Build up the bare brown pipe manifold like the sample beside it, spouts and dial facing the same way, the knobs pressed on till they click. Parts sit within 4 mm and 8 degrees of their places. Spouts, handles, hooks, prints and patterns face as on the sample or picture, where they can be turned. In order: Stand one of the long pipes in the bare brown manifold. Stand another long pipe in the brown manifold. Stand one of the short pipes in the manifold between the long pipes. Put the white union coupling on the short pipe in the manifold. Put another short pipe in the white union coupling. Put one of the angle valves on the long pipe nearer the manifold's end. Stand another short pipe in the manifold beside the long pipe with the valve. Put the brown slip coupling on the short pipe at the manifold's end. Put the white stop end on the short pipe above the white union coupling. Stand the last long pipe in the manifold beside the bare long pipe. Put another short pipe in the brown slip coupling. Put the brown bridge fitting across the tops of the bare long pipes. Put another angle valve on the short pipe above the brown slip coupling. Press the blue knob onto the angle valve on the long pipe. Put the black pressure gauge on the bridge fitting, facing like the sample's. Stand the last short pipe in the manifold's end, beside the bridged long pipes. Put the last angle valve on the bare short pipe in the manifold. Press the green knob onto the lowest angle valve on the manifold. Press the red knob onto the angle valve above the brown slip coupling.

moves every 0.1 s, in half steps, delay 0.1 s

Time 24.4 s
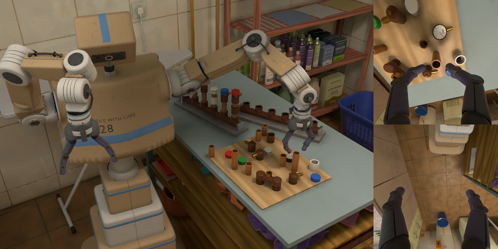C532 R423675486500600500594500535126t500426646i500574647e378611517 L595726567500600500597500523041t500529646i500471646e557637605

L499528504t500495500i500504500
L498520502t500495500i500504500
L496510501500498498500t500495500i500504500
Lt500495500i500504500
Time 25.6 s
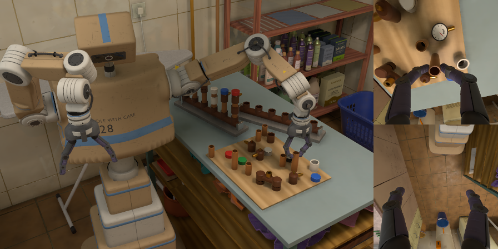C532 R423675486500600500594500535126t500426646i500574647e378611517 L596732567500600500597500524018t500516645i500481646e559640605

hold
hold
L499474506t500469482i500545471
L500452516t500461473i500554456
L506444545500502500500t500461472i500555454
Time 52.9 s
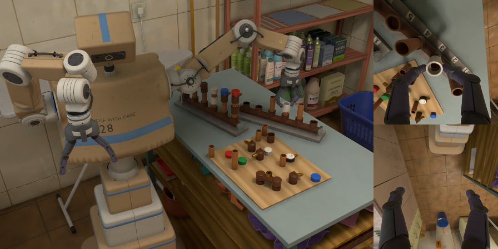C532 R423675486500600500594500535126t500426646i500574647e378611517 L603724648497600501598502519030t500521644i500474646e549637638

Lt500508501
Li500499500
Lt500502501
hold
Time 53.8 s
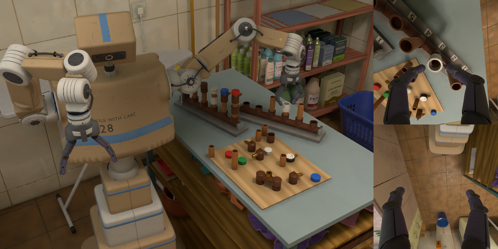C532 R423675486500600500594500535126t500426646i500574647e378611517 L602719647498600501598502519043t500530646i500470646e548634637

L477476420
L474504410498498500500
L475520406
L474522408498498500500
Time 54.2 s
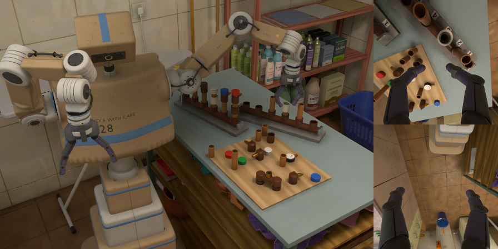C532 R423675486500600500594500535126t500426646i500574647e378611517 L598714630498600502598502519043t500530646i500470646e545629636

L474524408498498498500
L474524408498498498500
L472524407498498500500
L474522408498498500500
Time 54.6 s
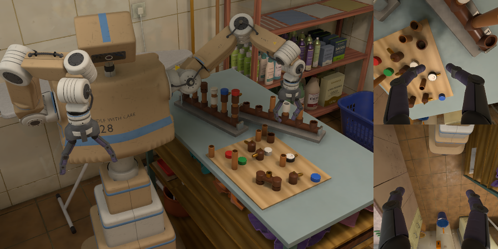C532 R423675486500600500594500535126t500426646i500574647e378611517 L593720609499600501598501521043t500530646i500470646e548631634

L474524408498498500500
L476526410498498500500
L478528414
L476532422496498497500
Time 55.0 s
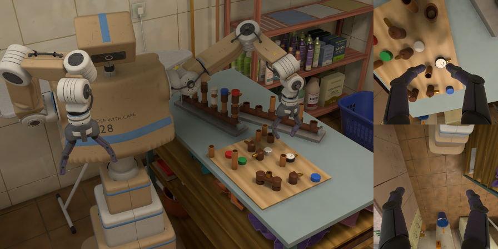C532 R423675486500600500594500535126t500426646i500574647e378611517 L589726589499600501597500522043t500530646i500470646e554636625

L483532447
L490528472
L495516489
hold
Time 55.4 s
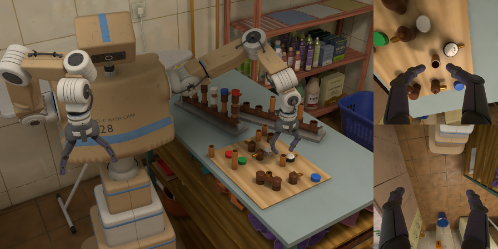C532 R423675486500600500594500535126t500426646i500574647e378611517 L585734576500600500597500523043t500530646i500470646e558641618

hold
hold
L497512504t500496500i500504500
L499526506
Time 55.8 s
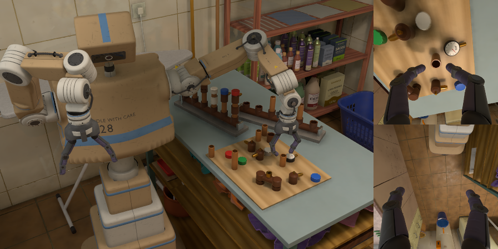C532 R423675486500600500594500535126t500426646i500574647e378611517 L586735575500600500597500523043t500530646i500470646e558641618

L499526504t500496500
L498518502500500500500t500496500i500504500
L495510503t500496501i500504501
Lt500496500
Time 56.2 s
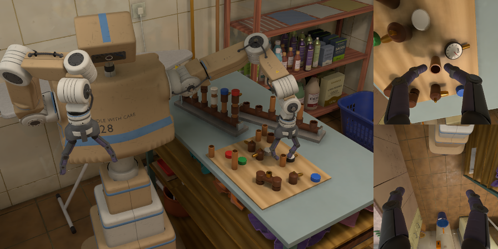C532 R424675486500600500594500535126t500426646i500574647e378611517 L586741576500600500597500523033t500525646i500475646e560645617

L498496502t500495500i500504500
Lt500495500i500505500
Lt500495500i500505500
Lt500499500i500501500
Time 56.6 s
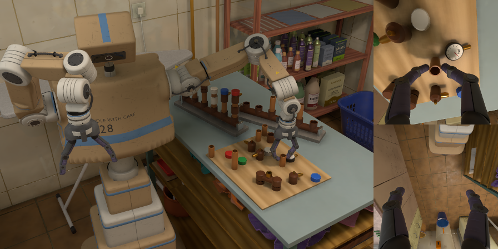C532 R423675486500600500594500535126t500426646i500574647e378611517 L586741576500600500597500523023t500519646i500479647e560645617

Lt500492497i500513495
Lt500484493i500525489
Lt500478489i500532483
Li500531485
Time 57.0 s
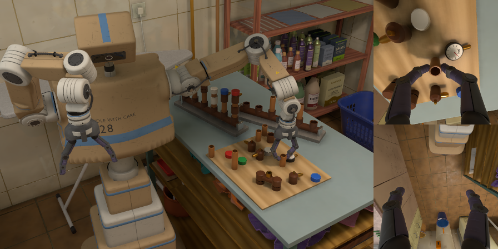C532 R423675486500600500594500535126t500426646i500574647e378611517 L586741576500600500597500523019t500517646i500482646e560645617

Lt500481491i500528487
Lt500487495i500519493
Lt500491497i500514495
hold
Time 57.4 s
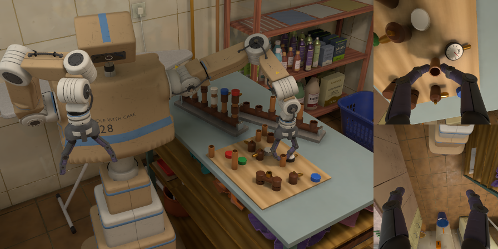C532 R423675486500600500594500535126t500426646i500574647e378611517 L586741576500600500597500523018t500517645i500481646e560645617

Lt500493497i500511496
Lt500497499i500504499
Lt500501500i500499500
Lt500502500i500497500
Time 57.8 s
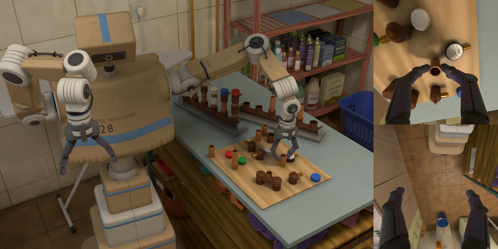C532 R423675486500600500594500535126t500426646i500574647e378611517 L586741576500600500597500523021t500518646i500481646e560645617

Lt500504500i500495500
Lt500507500i500495500
Lt500505500i500497500
Lt500503500
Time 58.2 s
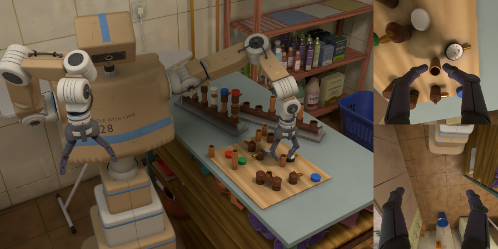C532 R423675486500600500594500535126t500426646i500574647e378611517 L586741576500600500597500523031t500524646i500476646e560645617

L496496501500496500500
L496494499500486500500
L498494500500474500500
L498494500500470500500
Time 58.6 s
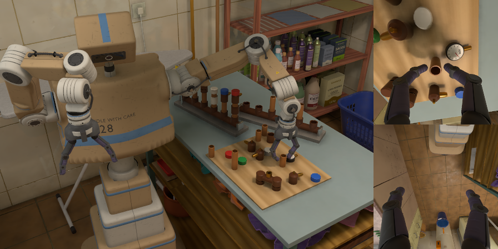C532 R423675486500600500594500535126t500426646i500574647e378611517 L586741576500600500595500531033t500525646i500475646e560645617

L496496499500472500500
L496496501500482500500
hold
L498496502500498500500
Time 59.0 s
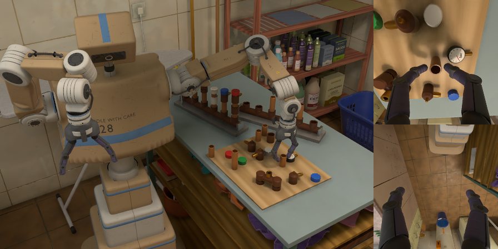C532 R423675486500600500594500535126t500426646i500574647e378611517 L586741575500600500589500546033t500525646i500475646e560646617

hold
hold
L495498503500502498500t500495500i500504500
hold
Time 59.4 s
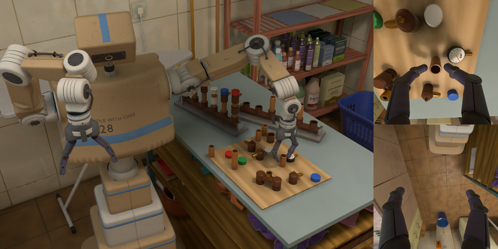C532 R423675486500600500594500535126t500426646i500574647e378611517 L586741575500600500589500546033t500525646i500475646e560646617

L496498501t500495500i500504500
Lt500495500i500504500
Lt500495500i500504500
Lt500498500i500505500
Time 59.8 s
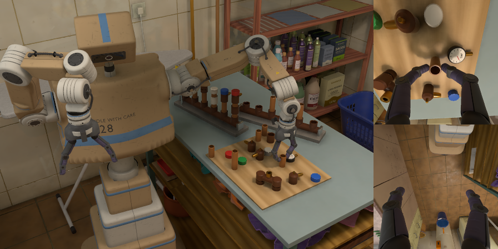C532 R423675486500600500594500535126t500426646i500574647e378611517 L585741575500600500589500546023t500519646i500479646e560646617

Lt500493497i500512496
Lt500485493i500523490
Lt500478489i500532483
Li500531484
Lt500479490i500531484
